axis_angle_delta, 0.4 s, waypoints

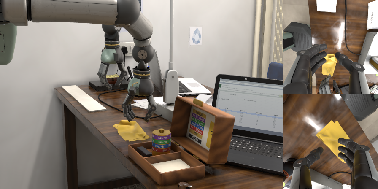R 543 8 73, -6 4 -100, -84 54 7, 40, tips 0 -29 145, 23 28 147, 0 28 146, -23 28 147. L 501 240 149, 0 0 -100, 100 10 0, 22, tips 0 21 145, 23 -19 147, 0 -19 146, -23 -19 146. Base. Camera 113 -1430 529, 28 93 -24, 96 -29 0

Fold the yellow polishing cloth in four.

right position: -1.4 2.0 -0.2; rotation: -0.06 -0.04 -1.00 25.2; gripper: 4.0; thumb: 0.0 0.0 0.0; index: 0.0 0.0 0.0; middle: 0.0 0.0 0.0; ring: 0.0 0.0 0.0
left position: 0.0 0.0 0.0; rotation: 0.29 0.90 -0.33 0.1; gripper: 2.2; thumb: 0.0 0.0 0.0; index: 0.0 0.0 0.0; middle: 0.0 -0.1 0.0; ring: 0.0 0.0 0.0
base: 0.0 0.0 0.0
